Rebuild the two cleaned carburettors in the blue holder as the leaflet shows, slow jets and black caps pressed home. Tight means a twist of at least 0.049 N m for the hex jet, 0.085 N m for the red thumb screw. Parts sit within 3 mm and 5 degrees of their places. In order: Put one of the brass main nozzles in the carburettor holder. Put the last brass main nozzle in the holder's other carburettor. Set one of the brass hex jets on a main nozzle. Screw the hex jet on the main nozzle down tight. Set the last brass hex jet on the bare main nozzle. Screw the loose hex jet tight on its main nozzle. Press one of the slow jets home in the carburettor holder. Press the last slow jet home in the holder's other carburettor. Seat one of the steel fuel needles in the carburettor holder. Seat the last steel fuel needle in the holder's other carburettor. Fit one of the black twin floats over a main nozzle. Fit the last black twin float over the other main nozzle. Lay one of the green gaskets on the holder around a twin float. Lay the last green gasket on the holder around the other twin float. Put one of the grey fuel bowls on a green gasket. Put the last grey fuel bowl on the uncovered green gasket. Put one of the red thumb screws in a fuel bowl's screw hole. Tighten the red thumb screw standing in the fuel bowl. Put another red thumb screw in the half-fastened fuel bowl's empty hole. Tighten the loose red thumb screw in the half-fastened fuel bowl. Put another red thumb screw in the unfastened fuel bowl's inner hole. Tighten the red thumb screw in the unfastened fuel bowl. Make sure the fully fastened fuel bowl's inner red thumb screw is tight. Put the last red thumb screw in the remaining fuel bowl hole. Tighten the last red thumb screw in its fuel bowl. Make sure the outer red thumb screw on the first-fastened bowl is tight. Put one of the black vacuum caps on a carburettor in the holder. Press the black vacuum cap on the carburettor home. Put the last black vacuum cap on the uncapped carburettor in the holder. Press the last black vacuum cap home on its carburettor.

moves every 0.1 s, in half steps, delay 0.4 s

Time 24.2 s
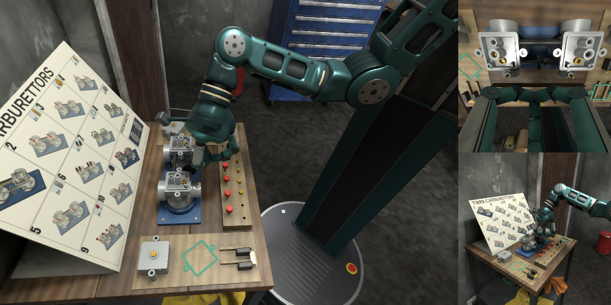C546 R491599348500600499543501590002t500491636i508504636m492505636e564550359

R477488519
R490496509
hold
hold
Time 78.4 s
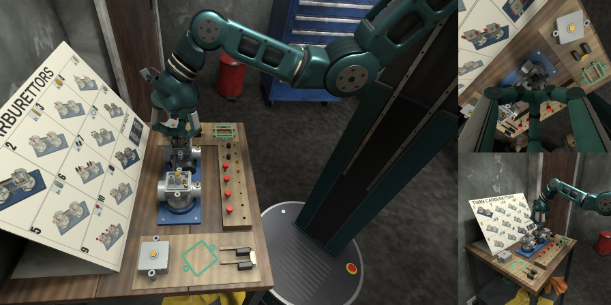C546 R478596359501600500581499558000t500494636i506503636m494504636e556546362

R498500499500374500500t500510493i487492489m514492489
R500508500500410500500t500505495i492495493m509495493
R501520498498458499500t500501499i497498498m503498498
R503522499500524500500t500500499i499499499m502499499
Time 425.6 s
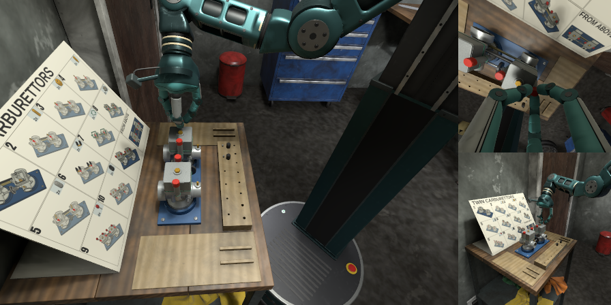C546 R477592368499600498506502600009t500487652i511506652m489506652e543536370

R500500500500610500500
R499500502500608500500
R499500502500602500500
R499500502501566503500
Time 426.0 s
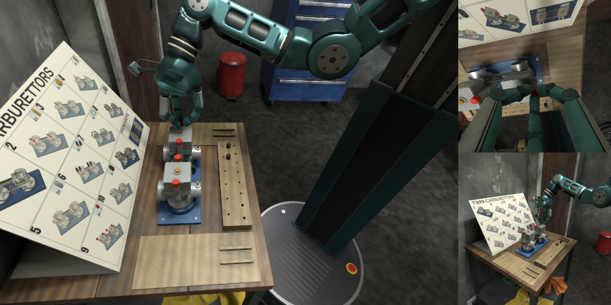C546 R478592368498600500572501569009t500487652i511507652m489506652e555545366

R499500502501528503500
R499500502
hold
Rt500504498i495496498m506496497
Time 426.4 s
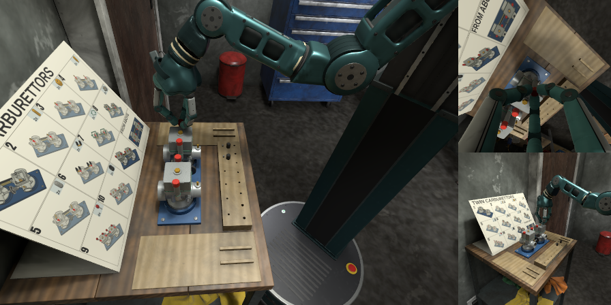C546 R477592367498600500599502510009t500487652i511507652m489506652e560548361

R499498502499500497500t500501499i498499499m502498499
R499498502500492496500t500499500i501500500m499500500
R499494502500452496500t500499500i501501500
R502490501501410498500t500498500i502501500m499501500
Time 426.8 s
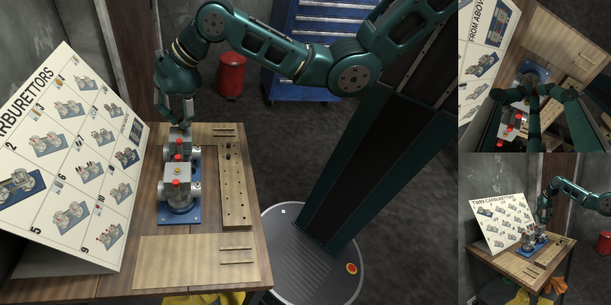C546 R477592367497600501600502508009t500487652i511507652m489506652e560548361

R502488501500386500500t500498500m498501500
R500488500498380499500
R498488499498380499500i501501500m498501500
R498490499498380499500t500499500
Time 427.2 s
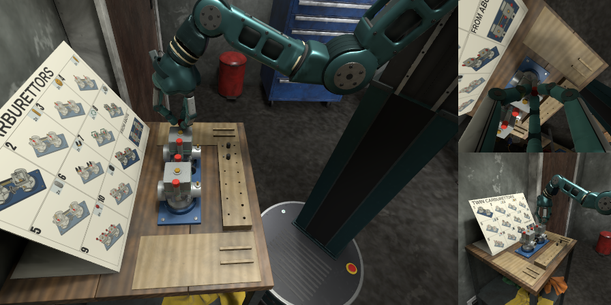C546 R477591368500600501593500537013t500485652i513507652m487507653e558547363

R498492499500380500500i501501500
R498490499500388500500
R501492498498428499500
R501496498498470499500
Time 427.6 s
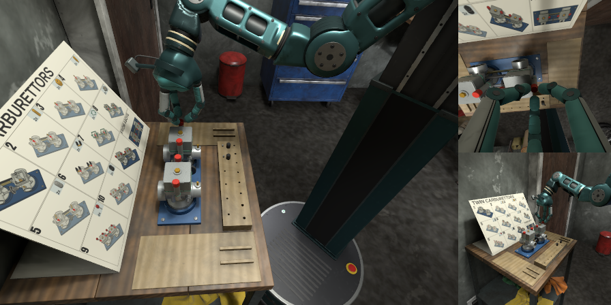C546 R478589368500600500534500594017t500483652i514508652m486508653e547540369

hold
hold
Rt500502500i498499500m503498499
R499500502t500504500i496498500m505497499
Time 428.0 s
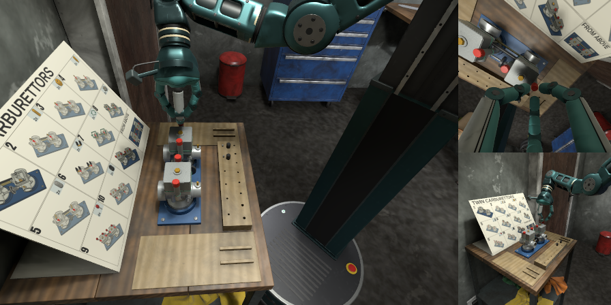C546 R477587367500600499482501598018t500483652i515509652m485509653e539533370

Ri496497500m505497500
Rt500504500i495497500m504498500
Rt500504500i495497500m504498500
Rt500504501i495497500m505497500
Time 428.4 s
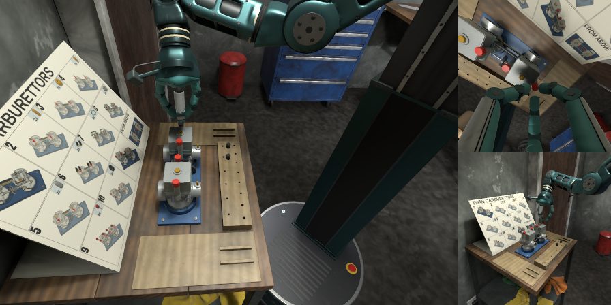C546 R478587367500600499481501598014t500485652i514508653m487507652e538532370

Rt500504501i495497500
Rt500505500i496497500m504498500
R500502500t500503499i496498498m504498498
R500514500t500505497i493496496m507496496
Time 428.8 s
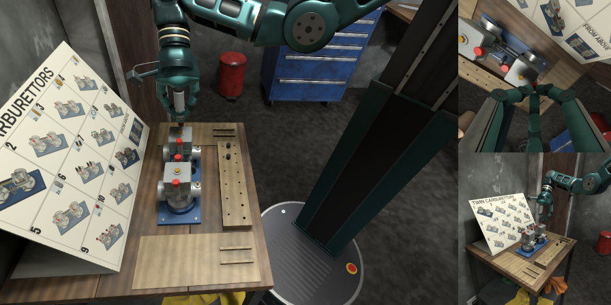C546 R477587368500600499481501598002t500490652i508505653m492504653e538532370

R500522500500508500500t500505497i493496496m508496496
R500518500500546500500
R500514500500590500500
R501514498501616498500
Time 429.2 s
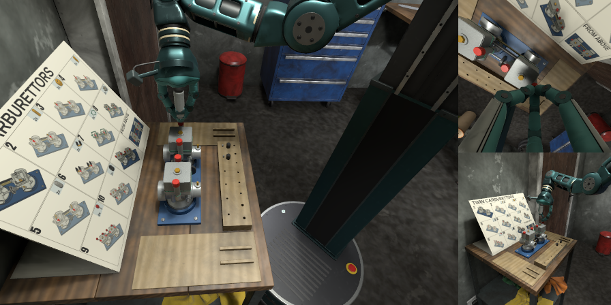C546 R477588368500600499481501598000t500492653i507504653m493504653e538532370

R501514498501622498500t500509496i487493493m513493493
R501514498500620500500t500510495i486492492m514492492
R501514498500620500500t500511495i485492491m515491491
R501514498500620500500t500511494i484491490m516491490
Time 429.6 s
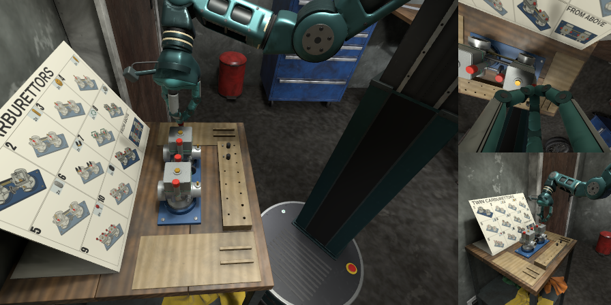C546 R477589368499600500521500598000t500492653i506504653m494504653e543536370

R499512497500614500500t500512493i483490489m517490489
R498500499499574502500t500513493i482490488m518489488
R498488499499524502500t500514492i481489487m519489487
R498486499500460500500t500515492i480489486m520488486
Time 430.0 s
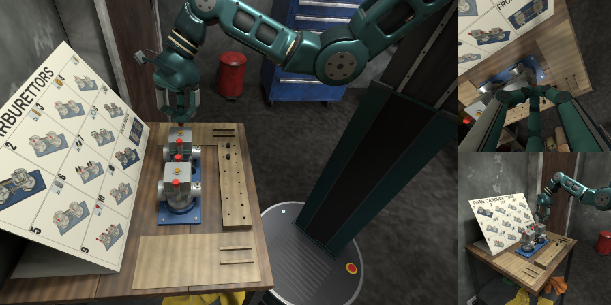C546 R478589368500600500591500540000t500493653i506504653m494504653e556546364

R500490500500412500500t500514492i481489487m519489487
R501498503500386500500i480489486m520489486
R499498502500382500500t500515491i479488485m521488485
R497498501499380502500t500516490m522487484
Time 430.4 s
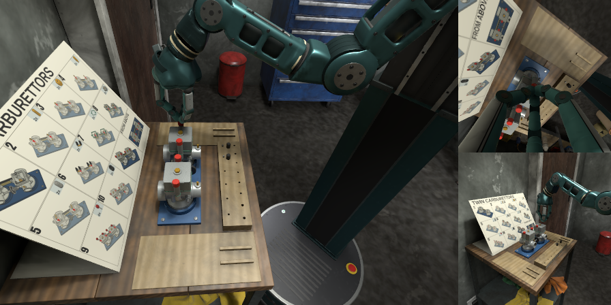C546 R477588367500600500598500520000t500493652i506503653m494503653e558547362

R496500499499380502500t500517490i478487483m523487483
R497500501500380500500i477487482m524486482
R498502499500388500500t500515491i479488485m521488485
R501512498498426499500t500508495i487493492m513493492
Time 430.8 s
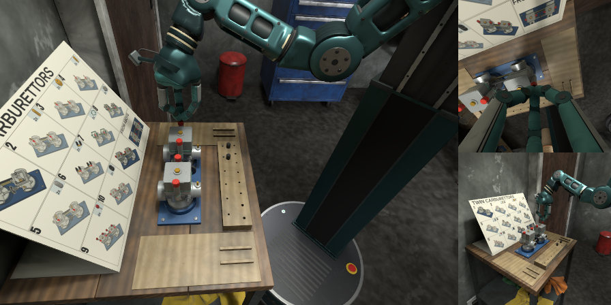C546 R478587368500600500553500585000t500493652i506503653m494503653e550542367

R501522498498478499500t500502498i495497497m505497497
R500520500500542500500i495497497
R500518500502590501500i496497497m505497497
R502516501501616498500
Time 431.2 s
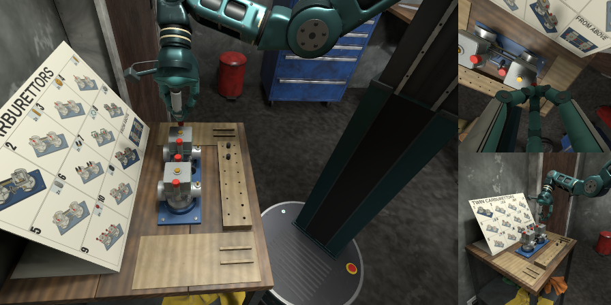C546 R477588368500600500483500599000t500493652i506503653m494503653e539533370

R502516501499624497500
R502516501498624499500i496498498m504498498
R502516501500622500500
R502516501500622500500
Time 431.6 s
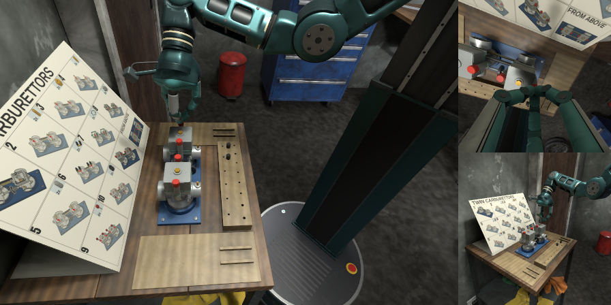C546 R477589367499600500530500595000t500492652i506504652m494503652e546539369

R502512501500614500500t500503499
R502502501500576500500i497498498
R500490500500526500500m504498498
R500488500500462500500
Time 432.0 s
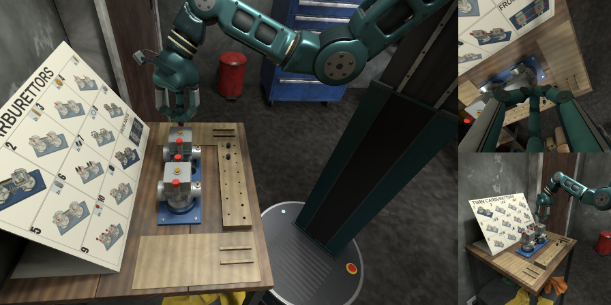C546 R477589368500600500591500541000t500492652i506504652m494504652e556546364

R500490500499412502500t500503498
R502496501499386502500
R499498502499382502500
R497500501499382502500
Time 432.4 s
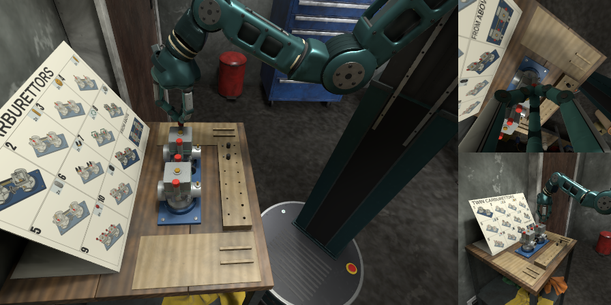C546 R477588367501600500598499520000t500492652i507504652m493504653e557547362

R496500500499380502500
R497500501500380500500
R498500499500388500500
R501512498498428499500
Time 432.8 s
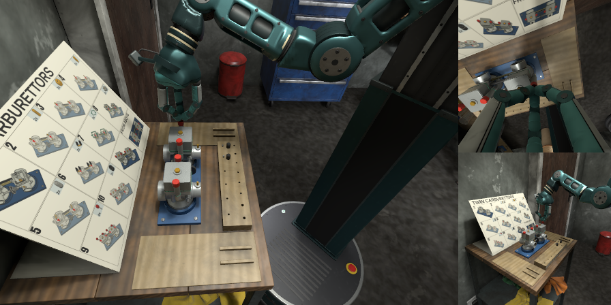C546 R478587368500600500553500585000t500492652i507504652m493504652e550542367

R501522498498478499500
R500520500500542500500
R502514501502590501500
R502514501501616498500
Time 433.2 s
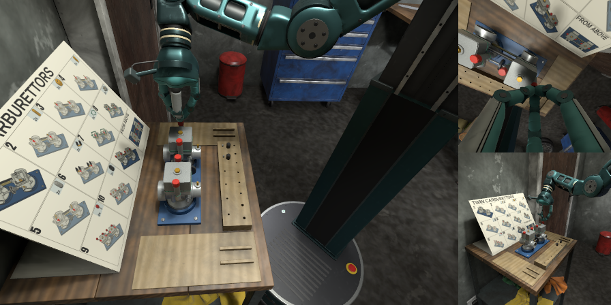C546 R477588368500600500484500599000t500492652i507504652m493504652e539533370

R502514501499622497500
R502514501498622499500
R503514499500622500500
R503512499500622500500
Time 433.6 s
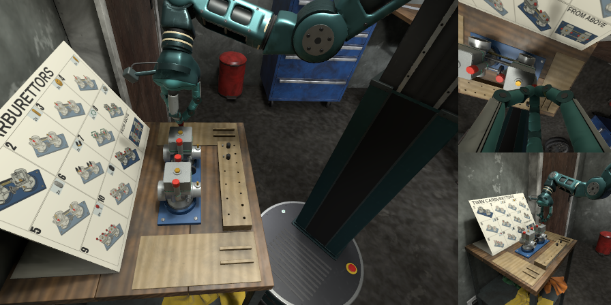C546 R477589368499600500531500595000t500492652i506504651m493504652e546539369

R501512498500616500500i498499499
R501512498499576502500
R501512498499532502500
R500512500500508500500t500502499
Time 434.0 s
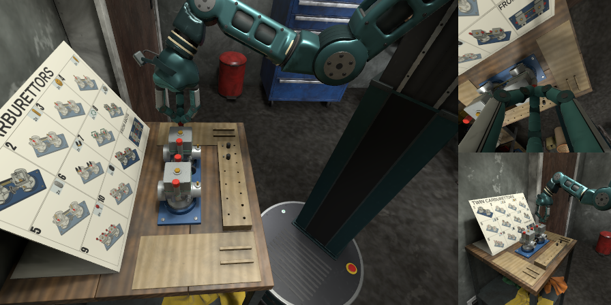C546 R477589368500600500591500541000t500492652i506503651m492504653e556546364

hold
hold
R500498500
R500488500500494500500
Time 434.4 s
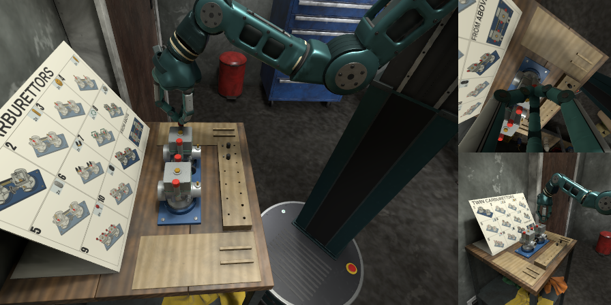C546 R477589368500600500600500509000t500492652i506504651m493504652e558547361

R498486499500456500500
R500490500500412500500
R501496503499386502500t500501500i501501501m501500500
R499498502499380502500
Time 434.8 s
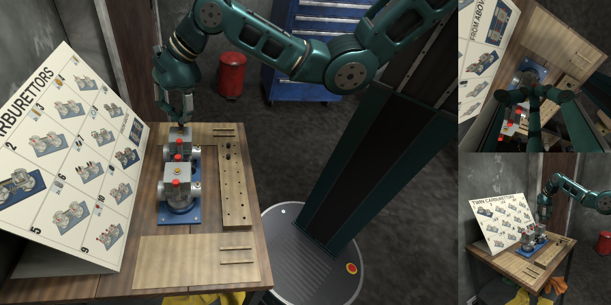C546 R478589368500600500599500510000t500492652i507504651m493504652e558547361

R497498501499380502500t500502500
R496500499500380500500i499500500
R497500501500382500500t500501498i499499498m503498497
R498502499498388499500t500502498
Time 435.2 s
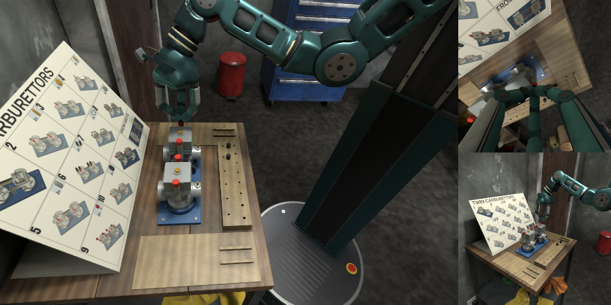C546 R478587368500600500577500564001t500491652i508504652m493504653e555545365

R500512500498428499500i498499498
R501522498498478499500m503498498
R500520500500542500500
R500510500502590501500
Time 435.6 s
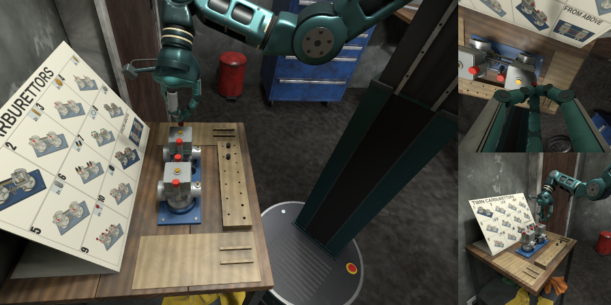C546 R477588368500600500494500600000t500492651i508505651m493504652e541534370

R500510500500616500500t500505497i493496496m508495496
R500510500500622500500t500507497i492495495m509495495
R500510500500622500500i491495495m511494495
R500510500500622500500t500508497i489494495m512493494
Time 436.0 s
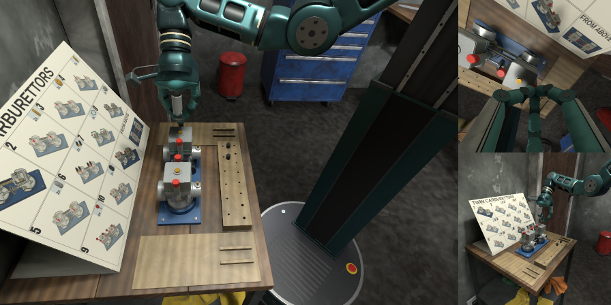C546 R478590368500600500511500599000t500492651i508505651m493504651e543536370

R500510500500622500500t500509496i488493494m513492493
R500508500500614500500i487492492m514492491
R498498499501576503500t500510494i486492491m515491490
R500486500501526503500t500511494i485491490m516491490
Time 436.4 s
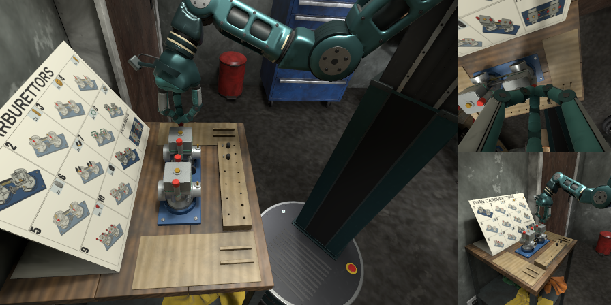C546 R478590368500600500581500559000t500493651i508504651m493504652e555545365

R499484502500462500500t500512493i483490489m518490488
R499488502500412500500t500511494i485491491m516491490
R499496502500386500500t500512494i484491490m517490489
R500498500499380502500t500513493i483490489m518490488
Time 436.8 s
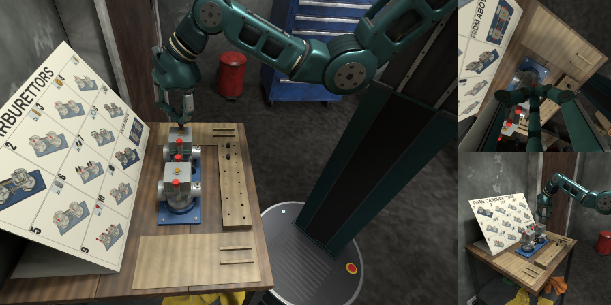C546 R478589367500600500599500510000t500493651i507504651m494503652e559548361

R497498501499380502500t500514492i482490487m519489486
R496500500500380500500t500515492i481489487m520489486
R497500501500380500500t500515491i481489486m521488485
R498502499498388499500t500513492i483490488m519489487
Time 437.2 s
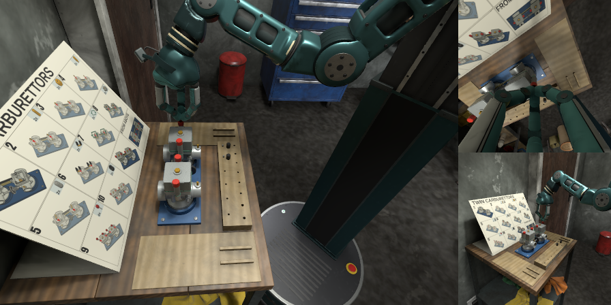C546 R478587368500600501569499572000t500493652i506504652m494503652e553544366

R501512498498428499500t500506496i491495494m510494493
R501522498500478500500t500500499i498499499m503498498
R502522501500542500500
R500514500500590500500i498499499m503498499
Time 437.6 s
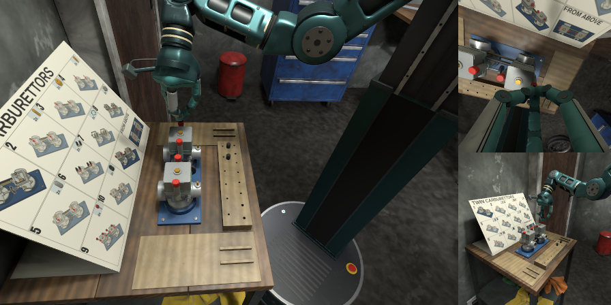C546 R477588368500600500494500600000t500493652i506503652m494503652e541534370

R500514500500616500500
R500514500501622498500i499499499
R500514500500622500500m502499499
R500514500500622500500
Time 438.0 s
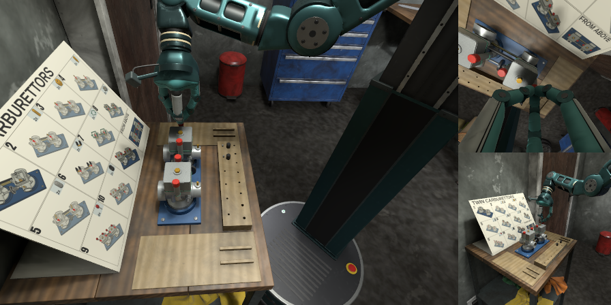C546 R477589368499600500510500599000t500491652i507504651m494504651e543536370

R500514500499622502500
R500510500499616502500
R498498499501576503500t500509496i488493493m511494494
R498486499502526501500t500517490i479488485m520488486
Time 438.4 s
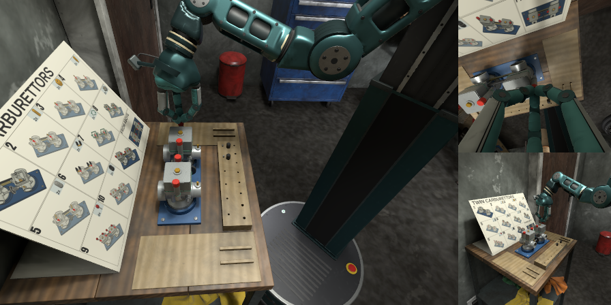C546 R478589368501600500581499559000t500491651i508504652m494503651e554545365

R498486499500462500500t500520488i476486481m524486481
R499490502500412500500
R501496503499386502500
R499498502499382502500m524486481
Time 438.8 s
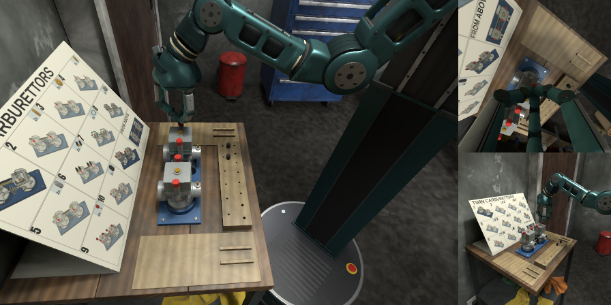C546 R478589367500600500599500510000t500493651i506504651m494503651e558547361

R497500501499380502500i476486481m525486481
R496500500500380500500
R497500501500380500500t500516490i479488484m521488484
R498502499498388499500t500510494i487493491m514492491
